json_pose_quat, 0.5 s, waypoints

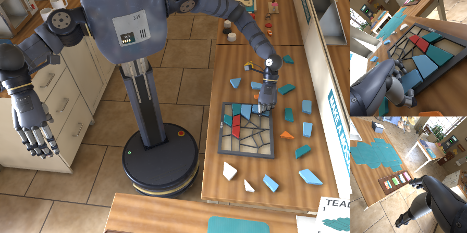R 482 -336 406, 0 0 -100, 100 0 0, 96, tips 15 -12 123, 21 106 124, 4 106 125, -13 107 122, -28 104 102. L 384 449 11, 1 1 -100, -78 63 -1, 28, tips 16 -17 107, 16 -76 108, 6 -45 62, -10 -43 56, -22 -42 51. Base. Camera 1034 -128 978, -62 16 -76, 36 93 -9
{"right": {"position": [0.482, -0.336, 0.406], "rotation": [0.000, -0.707, -0.707, 0.000], "gripper": 0.096, "thumb": [0.015, -0.012, 0.123], "index": [0.021, 0.106, 0.124], "middle": [0.004, 0.106, 0.125], "ring": [-0.013, 0.107, 0.122], "little": [-0.028, 0.104, 0.102]}, "left": {"position": [0.384, 0.449, 0.011], "rotation": [0.007, -0.433, 0.901, 0.000], "gripper": 0.028, "thumb": [0.016, -0.017, 0.107], "index": [0.016, -0.076, 0.108], "middle": [0.006, -0.045, 0.062], "ring": [-0.010, -0.043, 0.056], "little": [-0.022, -0.042, 0.051]}, "base": [0.000, 0.000, 0.000]}

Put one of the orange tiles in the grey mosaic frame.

{"right": {"position": [0.481, -0.337, 0.405]}, "left": {"position": [0.362, 0.484, 0.029], "rotation": [0.004, -0.437, 0.899, -0.002], "gripper": 0.036, "thumb": [0.015, -0.012, 0.111], "index": [0.015, -0.082, 0.112], "middle": [0.006, -0.044, 0.071], "ring": [-0.010, -0.041, 0.064], "little": [-0.022, -0.041, 0.055]}}
